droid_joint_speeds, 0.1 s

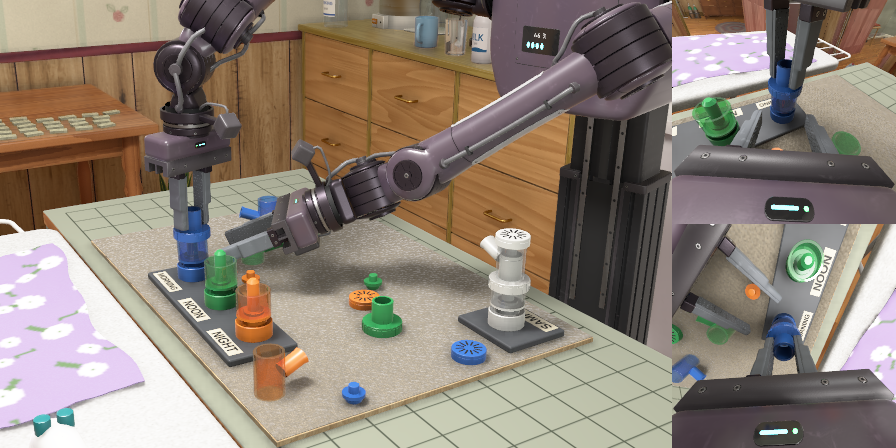R joints 106 19 -134 52 -67 35 -146, 645 -261 964, 1 -1 -100, 100 2 1, 25. L joints 85 -2 -127 71 8 -23 -72, 608 -221 925, 61 -69 -39, -75 -66 0, 58. Torso joints 746. Base. Camera 1348 631 1371, -70 -62 -35, -67 74 1

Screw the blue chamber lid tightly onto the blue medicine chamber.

[0.00, 0.00, 0.00, 0.00, 0.00, 0.00, 0.00, 0.82, 0.00, 0.00, 0.00, 0.00, 0.00, 0.00, 0.00, 0.47, 0.000, 0.000, 0.000, 0.00]
